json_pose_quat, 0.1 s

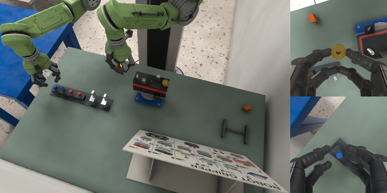R 498 -338 879, 0 0 -100, -72 70 1, 29, tips 19 -23 146, 18 22 146, -18 22 147, -18 -23 147. L 392 -42 941, 1 -1 -100, 26 97 -1, 22, tips 18 19 146, 18 -20 146, -18 -6 141, -18 6 141. Base. Camera 834 206 1603, -46 -15 -88, -30 95 -1
{"right": {"position": [0.498, -0.338, 0.879], "rotation": [0.002, 0.390, -0.921, -0.002], "gripper": 0.029, "thumb": [0.019, -0.023, 0.146], "index": [0.018, 0.022, 0.146], "middle": [-0.018, 0.022, 0.147], "ring": [-0.018, -0.023, 0.147]}, "left": {"position": [0.392, -0.042, 0.941], "rotation": [0.005, 0.130, 0.992, -0.006], "gripper": 0.022, "thumb": [0.018, 0.019, 0.146], "index": [0.018, -0.020, 0.146], "middle": [-0.018, -0.006, 0.141], "ring": [-0.018, 0.006, 0.141]}, "base": [0.000, 0.000, 0.000]}

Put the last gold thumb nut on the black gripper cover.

{"right": {"rotation": [0.000, 0.390, -0.921, 0.001], "thumb": [0.018, -0.023, 0.146], "index": [0.018, 0.023, 0.146], "middle": [-0.018, 0.023, 0.146], "ring": [-0.018, -0.023, 0.146]}, "left": {"position": [0.399, -0.014, 0.968], "rotation": [-0.001, 0.289, 0.957, -0.003], "gripper": 0.007, "thumb": [0.018, 0.003, 0.140], "index": [0.018, 0.003, 0.138], "middle": [-0.018, 0.001, 0.138], "ring": [-0.018, -0.001, 0.138]}}
